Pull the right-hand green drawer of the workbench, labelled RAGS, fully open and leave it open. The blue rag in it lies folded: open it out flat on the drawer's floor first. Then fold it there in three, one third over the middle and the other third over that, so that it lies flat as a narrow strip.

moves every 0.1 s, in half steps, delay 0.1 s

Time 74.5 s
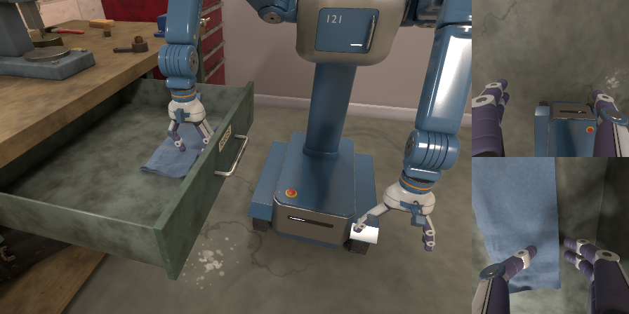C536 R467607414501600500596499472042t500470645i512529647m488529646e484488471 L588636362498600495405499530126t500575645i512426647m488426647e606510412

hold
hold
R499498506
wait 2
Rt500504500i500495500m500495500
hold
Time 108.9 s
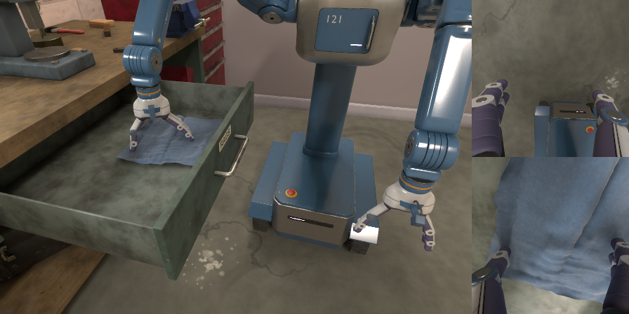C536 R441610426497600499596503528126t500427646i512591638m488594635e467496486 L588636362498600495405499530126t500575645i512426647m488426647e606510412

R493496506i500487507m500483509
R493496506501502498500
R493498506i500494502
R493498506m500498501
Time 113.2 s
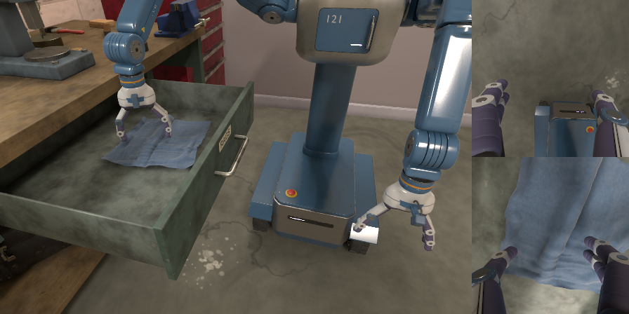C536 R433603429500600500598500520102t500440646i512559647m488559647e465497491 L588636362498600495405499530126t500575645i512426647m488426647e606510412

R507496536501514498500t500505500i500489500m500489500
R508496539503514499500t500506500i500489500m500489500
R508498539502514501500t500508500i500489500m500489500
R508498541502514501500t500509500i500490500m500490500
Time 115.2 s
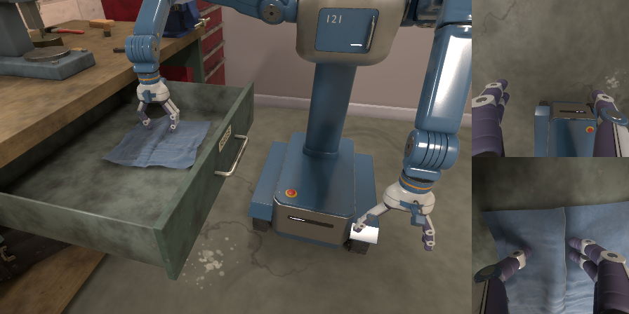C536 R438609450501600501599499484057t500462646i512537647m488537647e454515524 L588636362498600495405499530126t500575645i512426647m488426647e606510412

hold
hold
R501500518501502498500t500487500i500513500m500513500
R500500520501504498500t500471499i500529499m500529499
R498500519t500456495i500544495m500544495
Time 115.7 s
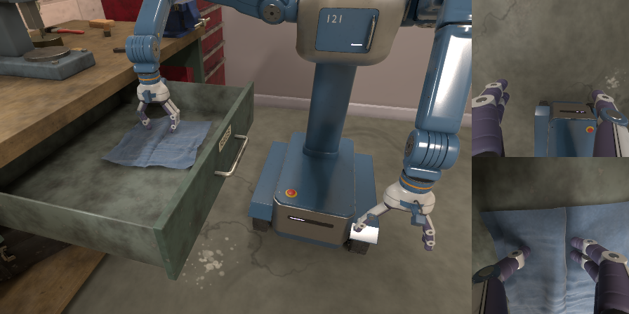C536 R437609450501600501599499484070t500456646i512543647m488543647e454514524 L588636362498600495405499530126t500575645i512426647m488426647e606510412

R498500519501504498500t500462493i500538494m500538494
R498498519t500478494i500517497m500527493
R500494520500504500500t500497499i500498502m500501501
R502492521500504500500t500507504i500491504m500491504
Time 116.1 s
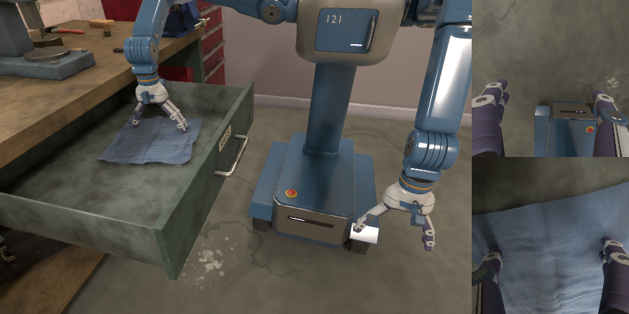C536 R436610451502600501598499481126t500416641i512583643m488585641e454515524 L588636362498600496405499530126t500575645i512426647m488426647e606510412

R499494522500504500500t500508505m500490505
R497494521t500506503m500494502
R500494520500504500500t500505502m500497501
R500496520
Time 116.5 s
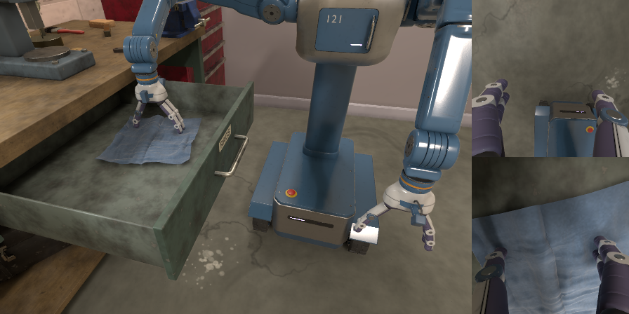C536 R435610451501600501598499479126t500423645i512575646m488575646e453516525 L588636362498600495405499530126t500575645i512426647m488426647e606510412

R501496522501504498500t500503501
R501496522501504498500t500503501
R499496522501504498500
R499496522501504498500
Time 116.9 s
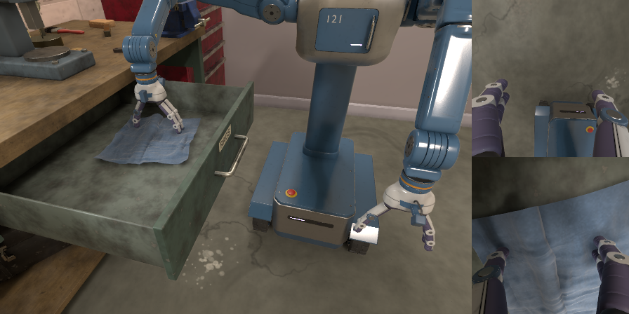C536 R435610452501600501597500476126t500425645i512575646m488575646e453517526 L588636362498600495405499530126t500575645i512426647m488426647e606510412

R501496522
R501496522499504497500
R499496522
R499496522501504498500
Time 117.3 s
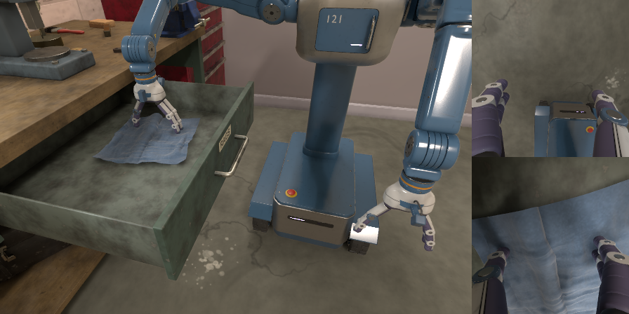C536 R434610452501600501597499474126t500426646i512575646m488574646e453518526 L588636362498600495405499530126t500575645i512426647m488426647e606510412

R499498522501504498500t500500501
hold
R503496521
Rt500501500
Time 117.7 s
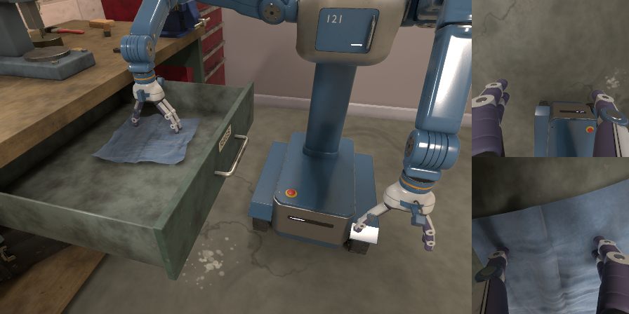C536 R433610452500600501596500472126t500425646i512575646m488574646e453518527 L588636362498600495405499530126t500575645i512426647m488426647e606510412

hold
R504494520
R504478520
R506456516
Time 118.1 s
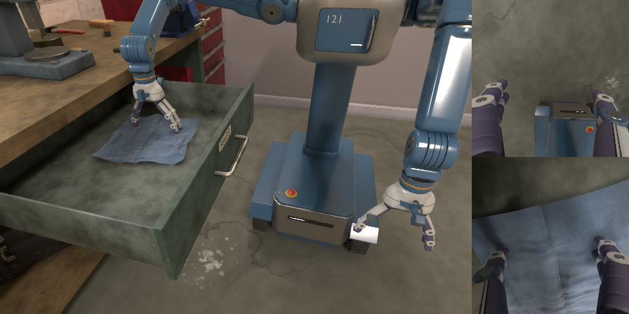C536 R433609452501600501596500472126t500425645i512575646m488574646e453518527 L588636362498600495405499530126t500575645i512426647m488426647e606510412

R513438500
R521428479
R527426460499500502500t500499500
R531424446
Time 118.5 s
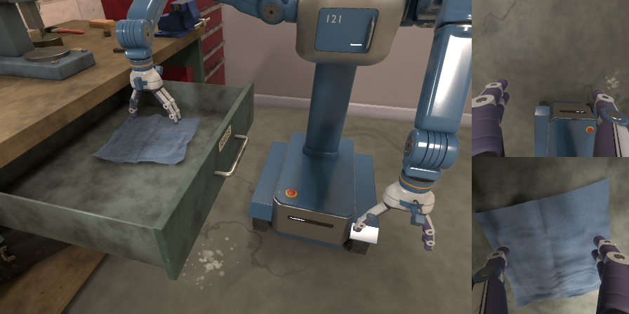C536 R435598448501600501596499472126t500425646i512574646m488574646e455511525 L588636362498600495405499530126t500575645i512426647m488426647e606510412

R530426444
R528430444
R524444454498500499500
R517460468
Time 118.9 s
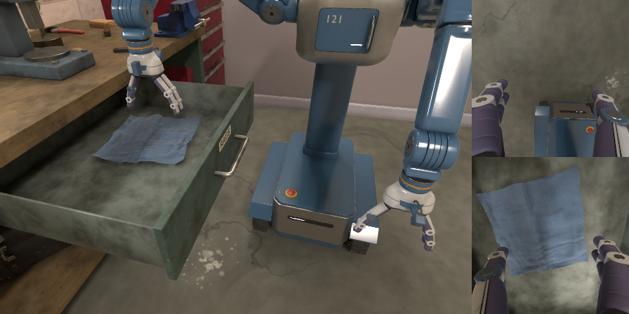C536 R441582433500600501596500472126t500424646i512574646m488574646e466488506 L588636362498600495405499530126t500575645i512426647m488426647e606510412

R510476487
R504490502
hold
hold
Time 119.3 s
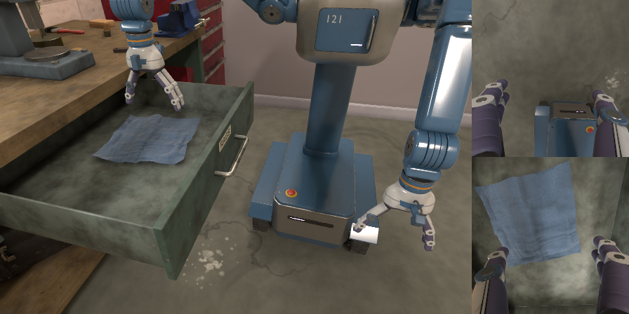C536 R443579430500600500596500473126t500424646i512574646m488574646e469485503 L588636362498600495405499530126t500575645i512426647m488426647e606510412

hold
R504502506t500506500i500494500m500493500
R506506505500500500500t500513500i500488500m500487500
R509510504500498500500i500488500m500488500
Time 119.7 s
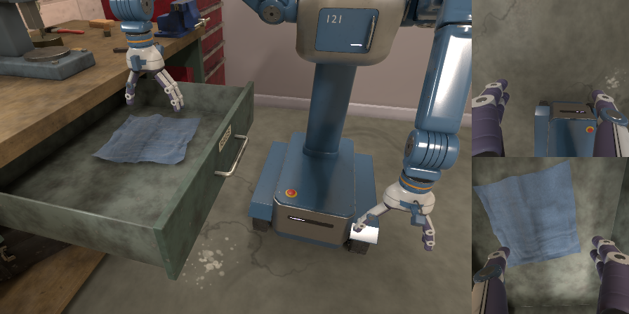C536 R443580430500600500596500473124t500428646i512570647m488569647e468486503 L588636362498600495405499530126t500575645i512426647m488426647e606510412

R507510503t500509499i500489500m500489500
R507510503500498500500t500506500i500489500m500488500
R509510504500498500500t500506500i500489500m500488500
R509510504500498500500t500506500i500489500m500488500
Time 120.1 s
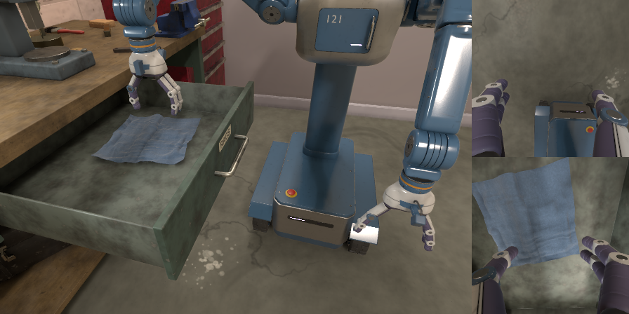C536 R445583429500600500597500474094t500441646i512553647m488552647e469486501 L588636362498600495405499530126t500575645i512426647m488426647e606510412

R510510502500498500500t500507500i500489500m500488500
R511514501500496500500t500508500i500489500m500488500
R513516501500496500500t500508500i500488500m500488500
R513516501500496500500t500509500i500488500m500488500
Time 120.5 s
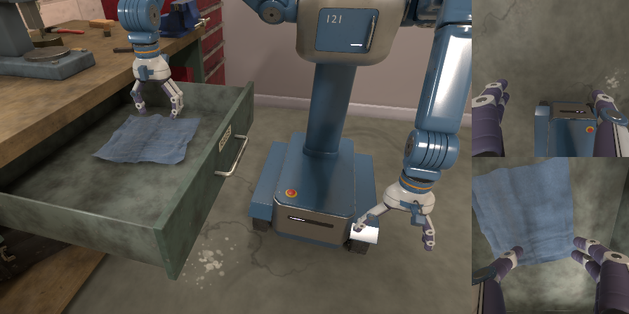C536 R446586428500600500597500477074t500449646i512542647m488539647e469486499 L588636362498600495405499530126t500575645i512426647m488426647e606510412

R513518500500496500500t500509500i500488500m500488500
R513518500500496500500t500509500i500488500m500494500
R515518500500496500500t500511500i500495500m500495500
R515518500500496500500t500512500i500495500m500496500
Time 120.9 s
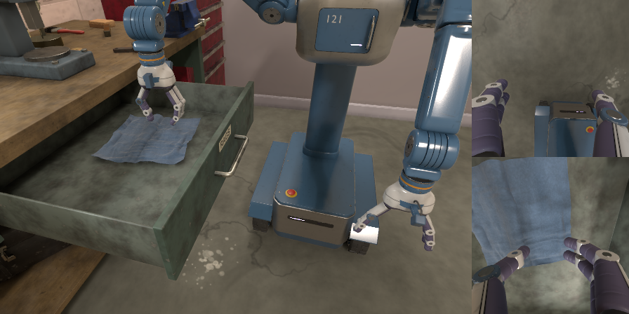C536 R449590426500600500598500480048t500462646i512527647m488528647e471486494 L588636362498600495405499530126t500575645i512426647m488426647e606510412

R513516500500496500500t500512500
R512516499t500504499i500495499m500495499
R513516501500498500500t500513496i500488497m500489497
R513516500500496500500t500506498i500497499m500497499
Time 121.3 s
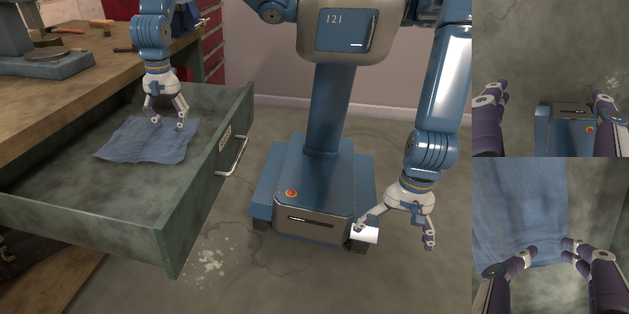C536 R452594425500600500598500482034t500472645i512523646m488523646e472486491 L588636362498600495405499530126t500575645i512426647m488426647e606510412

R513516500498496499500t500511497i500494498m500494498
R513518500498496499500t500497502i500506502m500506502
R511516501500496500500
R510514502
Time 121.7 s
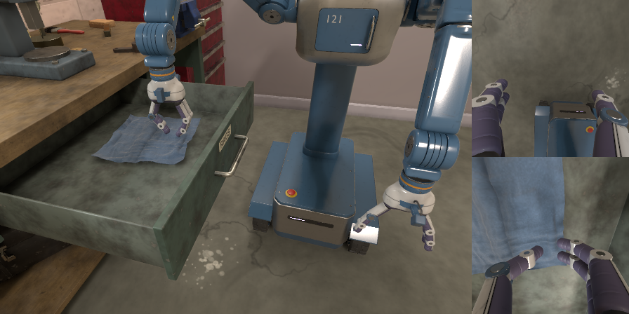C536 R455598423501600500599499485024t500479644i512520646m488520646e473487488 L588636362498600495405499530126t500575645i512426647m488426647e606510412

R508510502500498500500i500502500
R508508502m500501500
R505508503500498500500
R505508503500498500500
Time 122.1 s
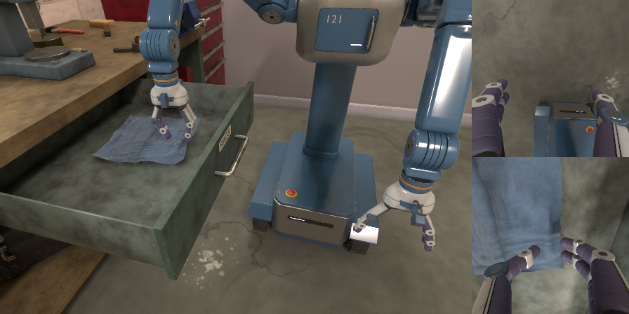C536 R456600422501600500599499487031t500475646i512523647m488524647e474487484 L588636362498600495405499530126t500575645i512426647m488426647e606510412

R505508503500498500500
R507506503500498500500
R506508505
R504516506
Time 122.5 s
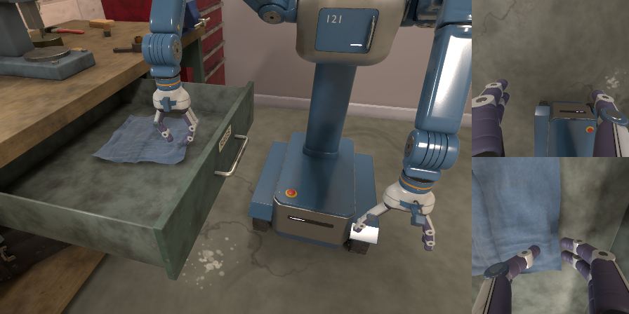C536 R458603421501600500599499489031t500475646i512524647m488524647e475488482 L588636362498600495405499530126t500575645i512426647m488426647e606510412

R501524507500500500500
R499528506
R499526506
R499516506
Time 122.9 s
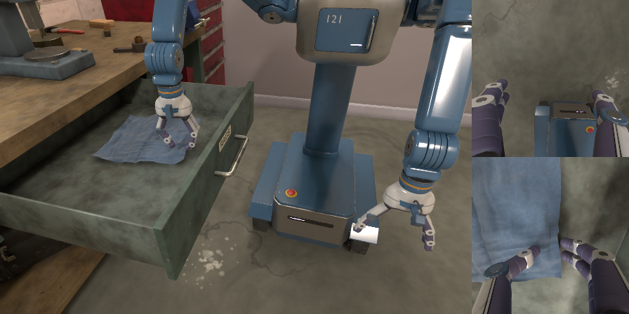C536 R458608421501600500599499489031t500475646i512524647m488524647e475490479 L588636362498600495405499530126t500575645i512426647m488426647e606510412

hold
hold
hold
R499500506t500505500i500495500m500494500
R499502506
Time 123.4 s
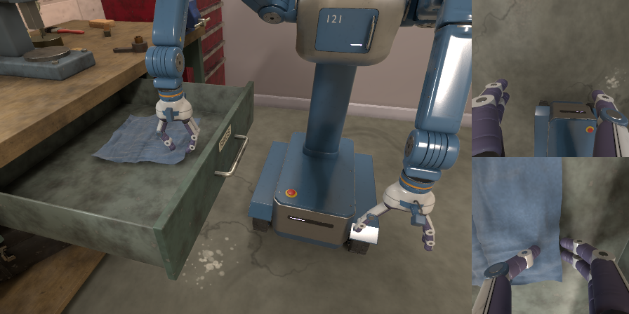C536 R458609421501600500599499489029t500476645i512523647m488523647e475491478 L588636362498600495405499530126t500575645i512426647m488426647e606510412

Ri500495500
Rt500504500i500495500m500494500
Rt500504500i500495500m500494500
Ri500495500m500494500
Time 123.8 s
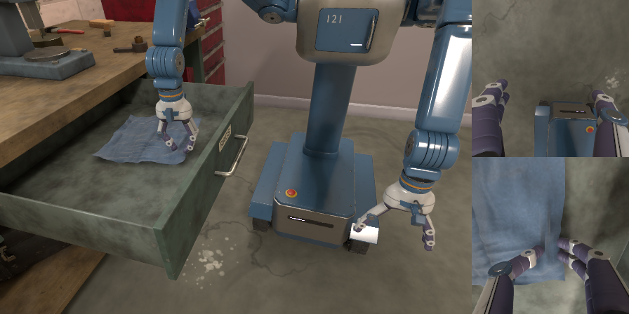C536 R458609421501600500599499489017t500482645i512516647m488516647e475491478 L588636362498600495405499530126t500575645i512426647m488426647e606510412

Rt500504501i500495500m500494500
Ri500495500m500494500
Rt500504501i500495500m500494500
R500502509t500504500i500495500m500494500
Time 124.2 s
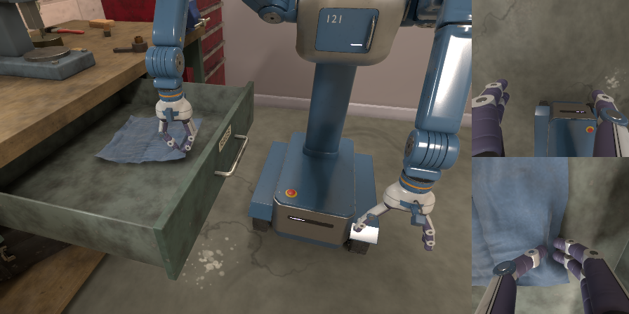C536 R458609421501600500599499489007t500486645i512511647m488510647e475491478 L588636362498600495405499530126t500575645i512426647m488426647e606510412

Rt500505500i500495500m500494500
Rt500505500i500494500m500494500
Ri500494500m500494500
Rt500505500i500494499m500495499
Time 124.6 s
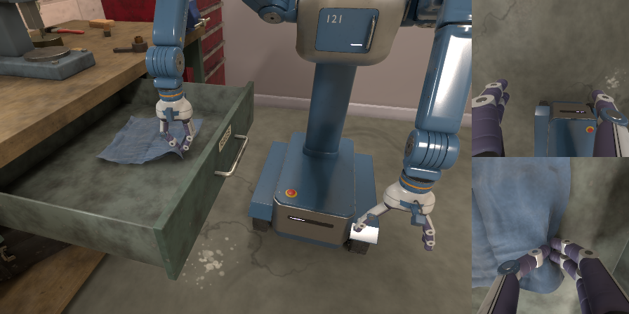C536 R458609421501600500599499489000t500491646i512506647m488505648e475491478 L588636362498600495405499530126t500575645i512426647m488426647e606510412

Rt500503499i500497499
Rt500508496i500494497m500492496
Rt500512495i500491496m500489495
Rt500513494i500490495m500488494
Ri500491496m500488495
hold
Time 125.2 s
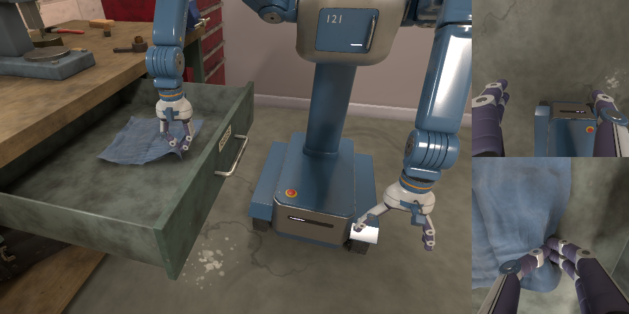C536 R458609421501600500599499489000t500492646i512503646m488504648e475491478 L588636362498600495405499530126t500575645i512426647m488426647e606510412

R498490508
R497472507500502500500
R494454508500506500500
R491444509501510503500
R492456507
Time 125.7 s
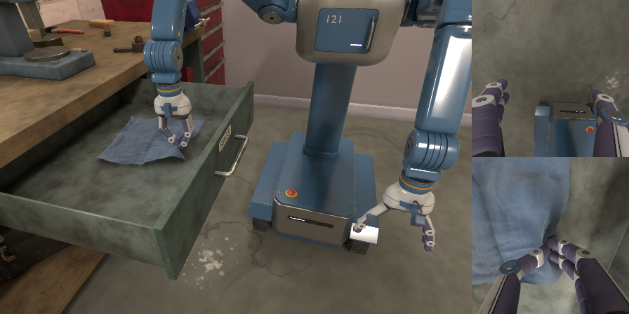C536 R457605421501600500599499488000t500492646i512503646m488504648e475489481 L588636362498600496405499530126t500575645i512426647m488426647e606510412

R495480506500504500500
hold
hold
hold
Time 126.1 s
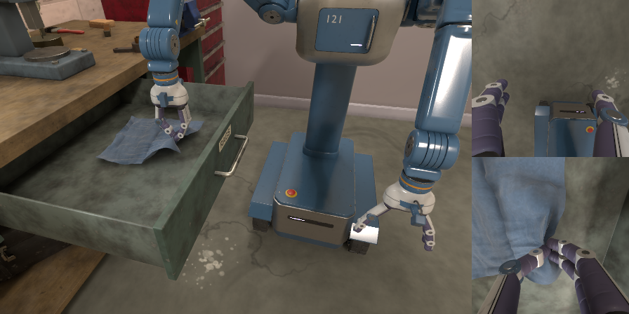C536 R456599421500600500599500484000t500492646i512503646m488504648e475487484 L588636362498600495405499530126t500575645i512426647m488426647e606510412

hold
R484484510502508501500
R467470515502516501500
R451468520500520500500
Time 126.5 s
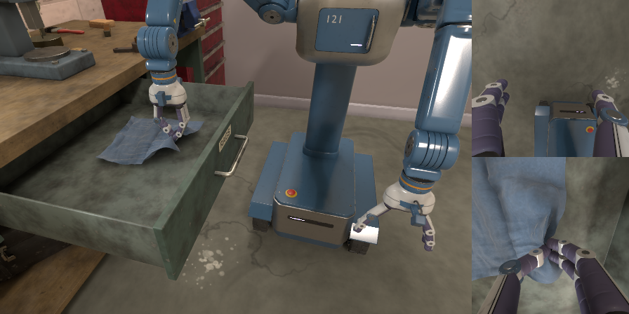C536 R454598422500600500598500481000t500492646i512502646m488504648e475487485 L588636362498600496405499530126t500575645i512426647m488426647e606510412

R446476521500524500500
R449492521500522500500
R454504519502520501500
R462512520502516501500
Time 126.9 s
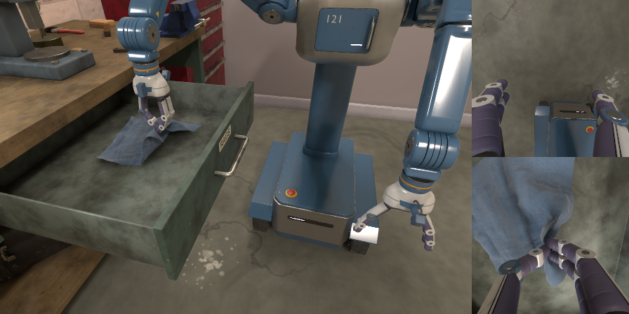C536 R444595425501600499594499467000t500492646i512502646m488504648e470489491 L588636362498600495405499530126t500575645i512426647m488426647e606510412

R469512519502514501500
R481506513
R493500510499504502500
hold
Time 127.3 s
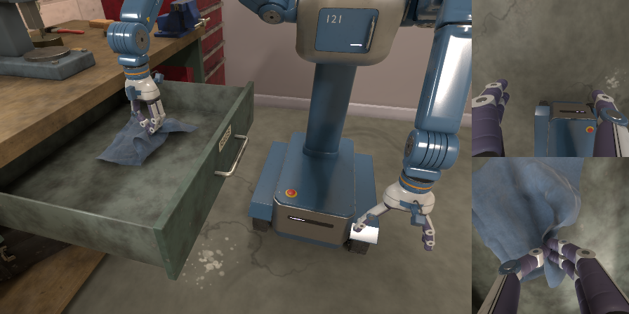C536 R438597426501600500591499460000t500492646i512502646m488504648e467493491 L588636362498600495405499530126t500575645i512426647m488426647e606510412

hold
hold
R497498507
R486506507
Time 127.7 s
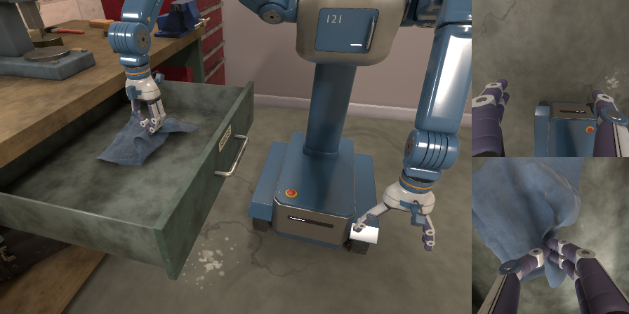C536 R438597426500600500591500459000t500492646i512502646m488504648e467492492 L588636362498600495405499530126t500575645i512426647m488426647e606510412

R474516508
R471524511
R472528509
R479528508
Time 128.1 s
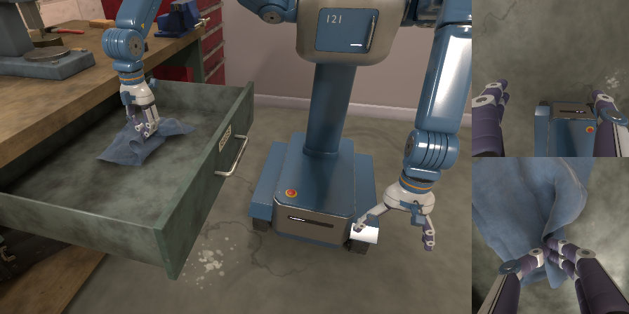C536 R433601427501600500591499459000t500492646i512502646m488504648e466495490 L588636362498600495405499530126t500575645i512426647m488426647e606510412

R486524507
R494512508
R498502508
hold
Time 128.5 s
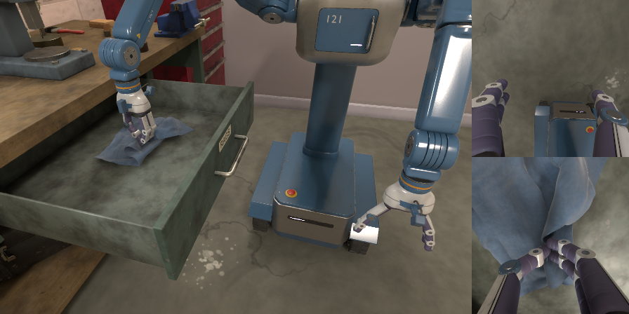C536 R430606427500600500591500459000t500492646i512502646m488504648e465499487 L588636362498600495405499530126t500575645i512426647m488426647e606510412

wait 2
Rt500510495i500494497m500491495
Rt500502498i500503499m500501498
Rt500492499i500513500m500511499
Rt500488500i500516500m500515499
Rt500488501i500514501m500514500
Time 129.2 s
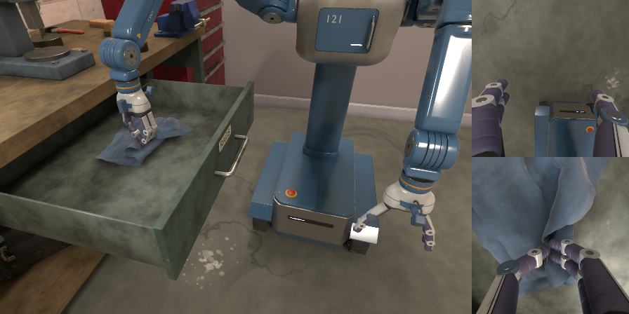C536 R430606427500600500591500459003t500488645i512509646m488509646e465499487 L588636362498600495405499530126t500575645i512426647m488426647e606510412

Ri500507500m500508500
Rt500498500i500503500m500503500
hold
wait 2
R500490509
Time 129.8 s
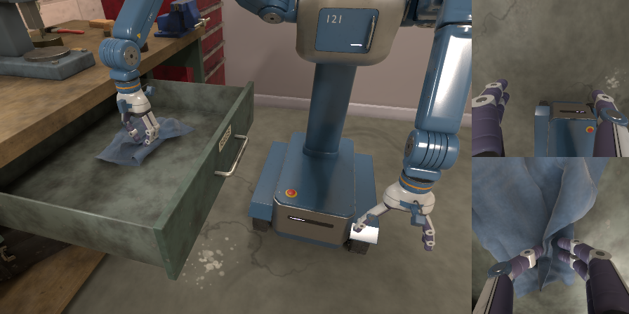C536 R430606427500600500591500459022t500480645i512519646m488519646e465499487 L588636362498600495405499530126t500575645i512426647m488426647e606510412

R500482509
R503474508
R503472508
R501472507
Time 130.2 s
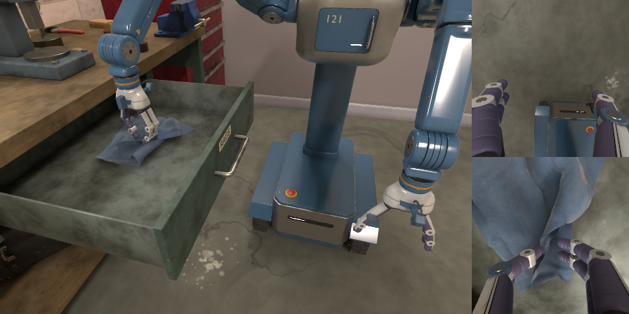C536 R430602427500600499591500459022t500480645i512519646m488519646e465497489 L588636362498600495405499530126t500575645i512426647m488426647e606510412

R500474509
R500478509
hold
hold
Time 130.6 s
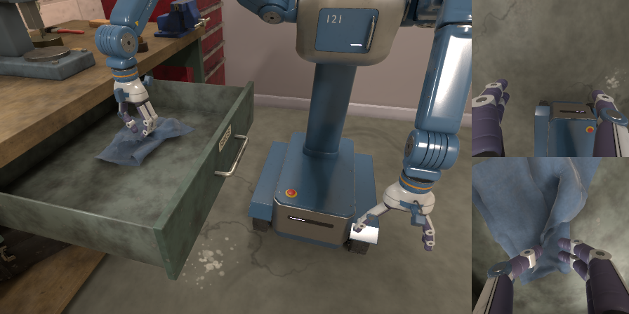C536 R430598427500600500591500459022t500480645i512519646m488519646e465496490 L588636362498600495405499530126t500575645i512426647m488426647e606510412

hold
R508488510502498501500t500493500i500506500m500506500
R515478516502496501500t500482500i500518500m500518500
R518470517500496500500t500471500i500529500m500529500
R518472519500496500500t500466500i500535500m500535500
